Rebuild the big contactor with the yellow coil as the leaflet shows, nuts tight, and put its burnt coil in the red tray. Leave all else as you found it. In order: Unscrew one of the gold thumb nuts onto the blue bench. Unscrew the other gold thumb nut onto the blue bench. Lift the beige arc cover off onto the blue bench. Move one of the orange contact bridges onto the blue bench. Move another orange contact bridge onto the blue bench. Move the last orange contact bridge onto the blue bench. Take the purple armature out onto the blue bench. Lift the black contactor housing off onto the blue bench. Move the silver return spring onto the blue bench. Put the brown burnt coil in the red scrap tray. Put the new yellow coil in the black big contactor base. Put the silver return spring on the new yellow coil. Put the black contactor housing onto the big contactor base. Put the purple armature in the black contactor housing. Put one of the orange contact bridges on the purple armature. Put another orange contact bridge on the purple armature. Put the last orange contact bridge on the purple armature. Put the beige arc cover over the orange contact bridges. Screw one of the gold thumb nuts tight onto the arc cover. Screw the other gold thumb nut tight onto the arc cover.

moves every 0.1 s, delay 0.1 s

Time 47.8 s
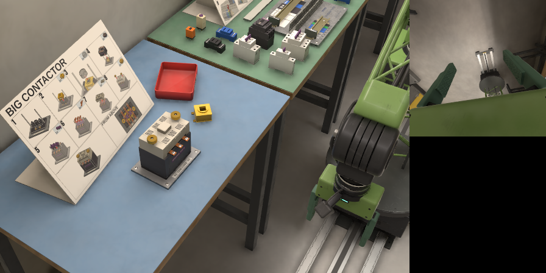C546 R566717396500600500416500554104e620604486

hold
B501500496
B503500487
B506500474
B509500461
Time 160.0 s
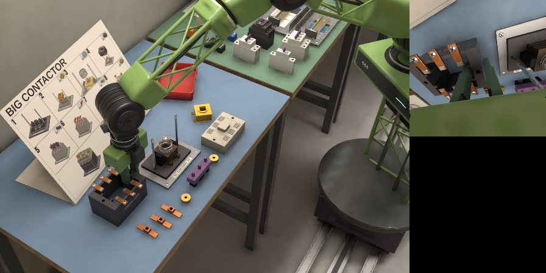C546 R451749454500600500553500585025e540634507

R505454507500484500521
R509457512500474500500
R514463517500466500500
R517475520500463500500
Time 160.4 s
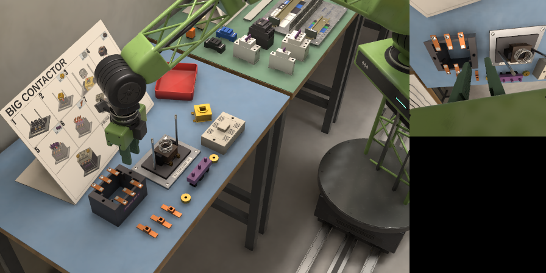C546 R454730457500600500533500595034e546623511

R519483523500462500500
R520492524501462499500
R520500525501462499500
R520509524500462500500
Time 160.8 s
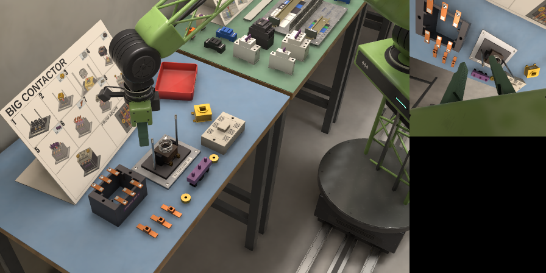C546 R461723465500600500484500599046e553610518

R519517523500463500500
R516528520500465500500
R513538516500468500500
R508540510501478499500
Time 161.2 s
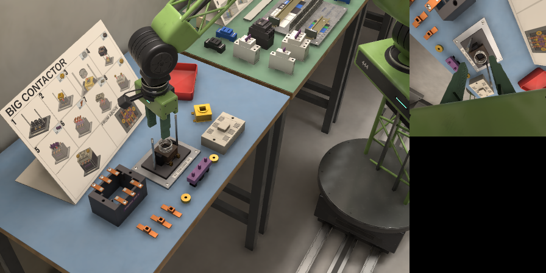C546 R470729476500600500429500571046e556605522

R504535505501488500500
R501527501500495500500
R500516500500499500487
R500507500
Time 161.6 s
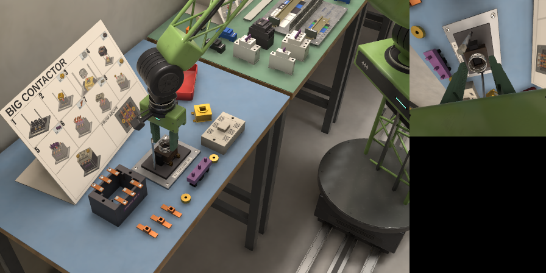C546 R472744479500600500415500553046e552609521

hold
hold
hold
R500501500500500500495
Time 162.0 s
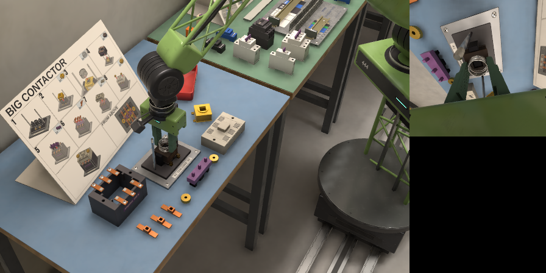C546 R472746479500600500415500553036e552610521

hold
hold
hold
R500489500
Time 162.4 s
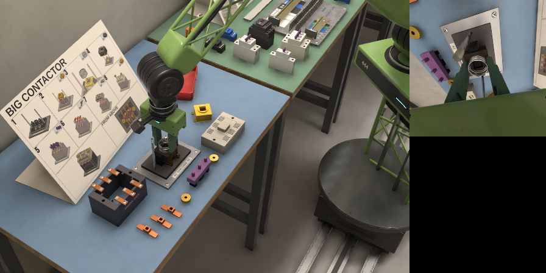C546 R472747479500600500415500553036e551610521

R500477500
R501464502
R502457505
R506455513
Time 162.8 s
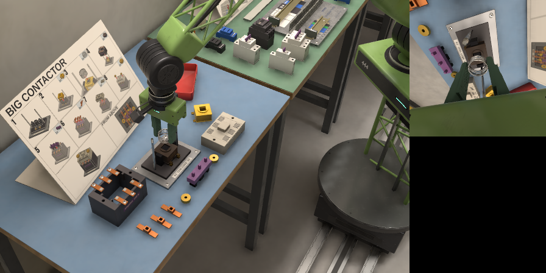C546 R472736479500600500415500553036e555606522

R511462522
R516477532
R518493537
R518512536
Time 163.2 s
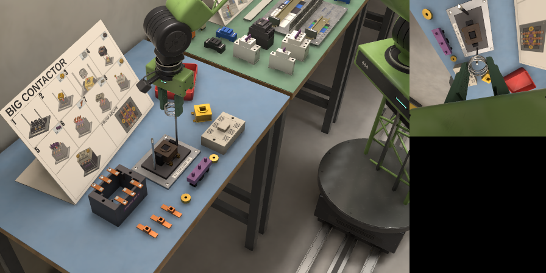C546 R478722490500600500415500553036e563595531

R517528534
R514538527
R510543521
R506548514
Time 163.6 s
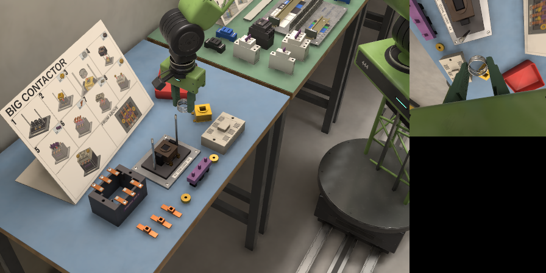C546 R485734503500600500415500553036e563592537

R504549509
R502544504
R501537501
R500526500
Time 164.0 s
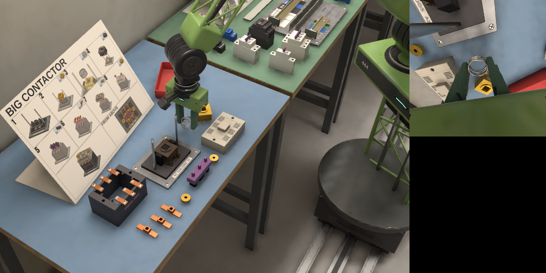C546 R486752506500600500415500553036e555600535

R500516500
R500506500
R500502500500500500510
hold
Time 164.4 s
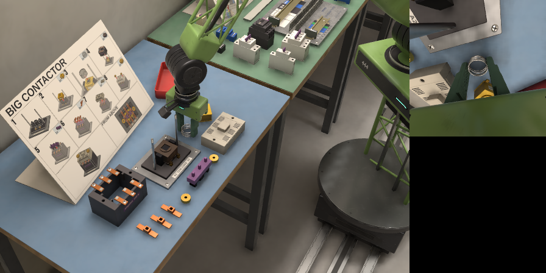C546 R486760506500600500415500553036e551605533

R500500500
hold
hold
hold
R500486499
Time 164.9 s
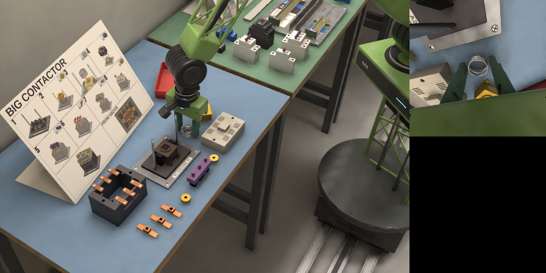C546 R486760506500600500415500553046e551605533

R499472497500500500511
R496461489
R489460479
R484467467
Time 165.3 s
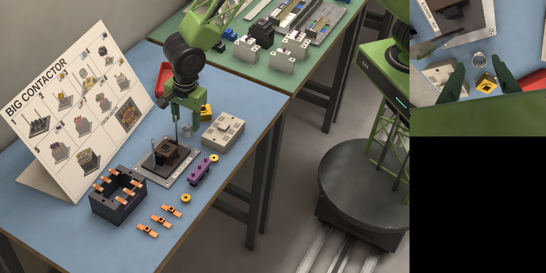C546 R484748503500600500415500553057e555600534

R480478459
R477494455
R478504457
R484515469
